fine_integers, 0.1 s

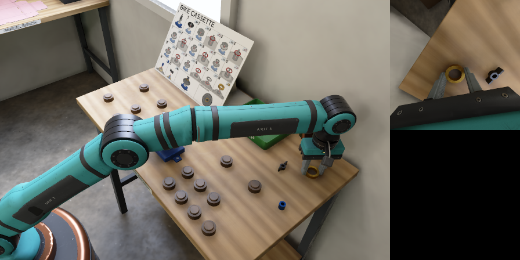R 816 -680 16, 0 0 -100, -70 71 0, 43. Base. Camera 97 -847 789, 54 49 -69, 68 -73 0
81637,-68037,1597,11866,-29086,-64,4260,0,0,0

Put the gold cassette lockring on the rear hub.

81662,-68053,1711,11877,-29111,50,3267,5,0,-1
